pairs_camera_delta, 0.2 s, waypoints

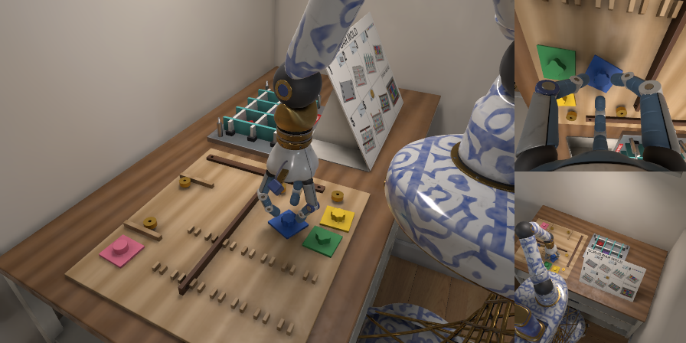R 63 70 703, 1 81 58, -62 -45 64, 38, tips 0 -27 146, 23 13 146, -23 13 146. Base. Camera 522, -2 -81 -59

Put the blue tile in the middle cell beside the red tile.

position x=-2 y=+15 z=+12 rotation rx=+0.0 ry=-0.3 rz=-0.3 grip=-1 thumb thumb_x=+0 thumb_y=+1 thumb_z=+0 index index_x=-1 index_y=+0 index_z=+0 middle middle_x=+1 middle_y=+0 middle_z=+0 | base forward=+0 left=+0 turn_left=+0.0
